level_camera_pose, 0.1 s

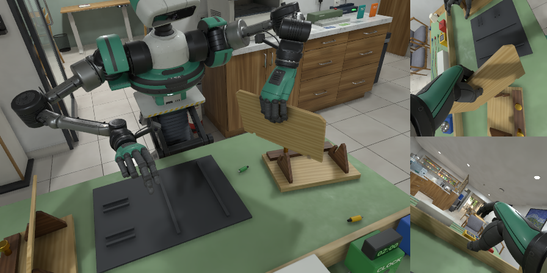R -164 454 494, 37 61 -70, 29 -79 -54, 75, tips 15 2 125, 24 92 125, 6 92 126, -10 40 66, -21 39 59. L 171 401 706, 26 94 22, 70 -34 63, 3, tips 16 -47 122, 20 -66 125, 3 -65 125, -13 -64 121, -27 -62 109. Base. Camera 665, -4 55 83, 100 8 0
R459613373537561430529421446075t500500500i500500500m500500500r500500500l500500500 L543600426526594522570466563003t500500500i500500500m500500500r500500500l500500500 B500500500

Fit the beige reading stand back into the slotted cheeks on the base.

Ri500499501 L549600427522594526559466574000t501485493i500510497m500505498l500499500
